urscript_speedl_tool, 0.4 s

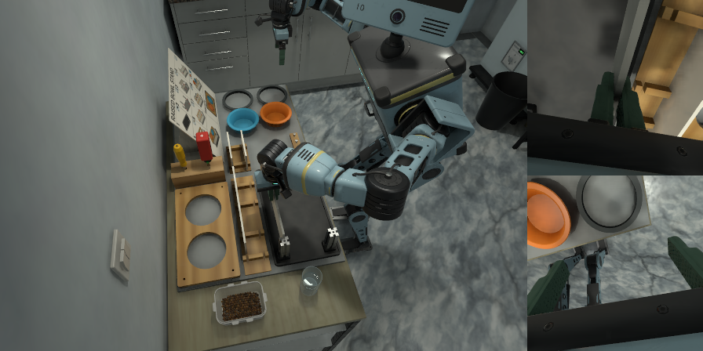R 52 804 1207, -1 100 0, -11 0 99, 110. L 16 914 578, 1 100 -1, -98 0 -18, 6. Base. Camera 1858, -1 81 59, 100 2 0

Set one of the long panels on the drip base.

speedl(in_tool([0.000, 0.000, 0.000, 0.00, 0.00, 0.00]), a=5) # right
rq_move(0) # right
speedl(in_tool([0.000, 0.000, 0.067, 0.00, 0.00, 0.00]), a=5) # left
rq_move(255) # left
set_base([0.000, 0.000, 0.000])
